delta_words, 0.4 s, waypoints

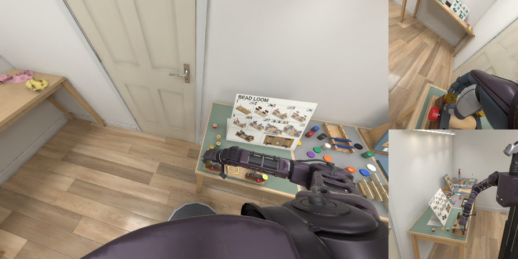R 73 660 247, 0 100 -1, -84 1 55, 18, tips 12 24 104, 19 55 105, 5 54 105, -8 34 49, -18 34 44. Base. Head -8 55. Camera 747, 0 82 57, 100 0 0

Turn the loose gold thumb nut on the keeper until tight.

R up 1 away 1 tipaway 1 cw 48 close 15t504517495i499494498m500493497r500501499l500501499 B500500500 E499500
